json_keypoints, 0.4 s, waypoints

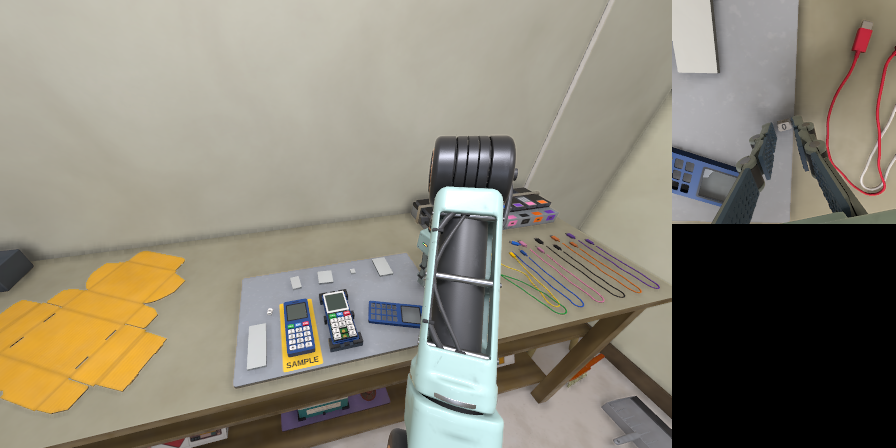R 496 -314 48, 1 0 -100, 25 -97 0, 24. Base. Camera 5 113 659, 79 -21 -57, -25 -97 0
{"arm": {"points": [495.7, -313.8, 168.0, 490.9, -292.2, 48.0, 501.9, -335.0, 48.0]}, "base": [0.0, 0.0, 0.000]}

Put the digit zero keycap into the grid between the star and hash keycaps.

{"arm": {"points": [495.7, -313.8, 156.2, 490.9, -292.1, 36.2, 501.8, -334.9, 36.1]}}
